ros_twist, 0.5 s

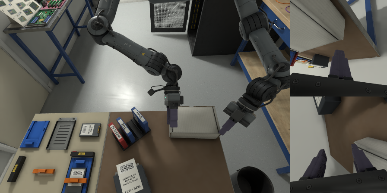R 682 -54 129, 84 -4 -55, -55 -9 -83, 59. L 718 150 107, 43 -50 -75, 76 65 0, 0. Base. Camera 940 -117 710, -56 -7 -82, 0 100 -9

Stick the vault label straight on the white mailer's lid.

right_twist: {linear: {x: 0.129, y: -0.197, z: 0.003}, angular: {x: -0.12, y: 0.00, z: 0.13}}
right_gripper: {position: 0.059}
left_twist: {linear: {x: -0.039, y: -0.029, z: 0.038}, angular: {x: 0.02, y: 0.00, z: -0.12}}
left_gripper: {position: 0.000}
cmd_vel: {linear: {x: 0.000, y: 0.000}, angular: {z: 0.000}}
